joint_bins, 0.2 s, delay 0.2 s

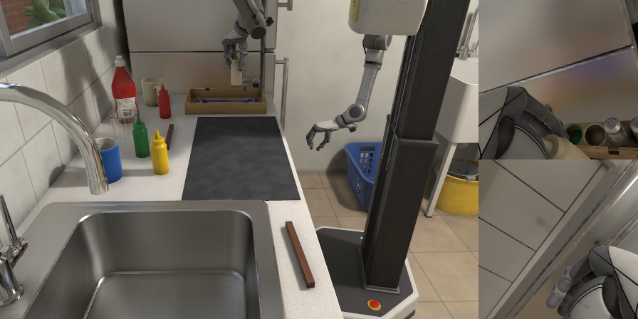R joints -19 41 -64 69 -95 -46 150, 179 -301 662, 26 0 -97, 97 1 26, 15, tips 16 35 135, 25 66 135, 7 66 135, -11 66 131. L joints 96 22 -118 112 25 -44 107, 511 -133 1056, -1 0 -100, -73 69 1, 33, tips 14 -25 134, 26 -74 135, 7 -75 135, -11 -47 60. Torso joints 923. Base. Camera 252 1232 1400, 16 -87 -47, -98 -18 0

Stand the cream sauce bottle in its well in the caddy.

128 127 128 127 128 128 128 37 128 128 128 128 128 128 128 128 128 128 128 128 126 117 127 113 132 133 127 46 128 128 128 128 128 128 128 128 128 128 128 128 129 128 128 128
